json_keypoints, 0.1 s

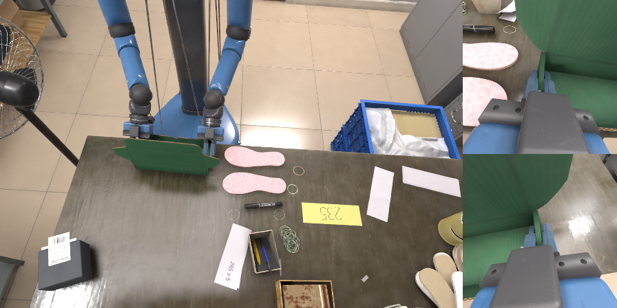R 514 -111 37, 78 -5 -63, -5 -100 2, 15. L 510 155 40, 87 -2 -50, -4 -100 -3, 13. Base. Camera 980 226 973, -47 1 -88, -6 100 5
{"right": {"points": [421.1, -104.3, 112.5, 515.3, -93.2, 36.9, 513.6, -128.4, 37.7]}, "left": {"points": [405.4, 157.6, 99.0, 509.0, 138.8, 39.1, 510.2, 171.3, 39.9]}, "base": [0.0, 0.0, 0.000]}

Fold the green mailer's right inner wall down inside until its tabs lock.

{"right": {"points": [423.0, -100.4, 99.6, 518.4, -86.0, 24.3, 514.7, -133.7, 25.8]}, "left": {"points": [405.5, 156.6, 97.2, 510.2, 139.2, 39.7, 511.9, 166.3, 41.0]}, "base": [0.0, 0.1, 0.000]}
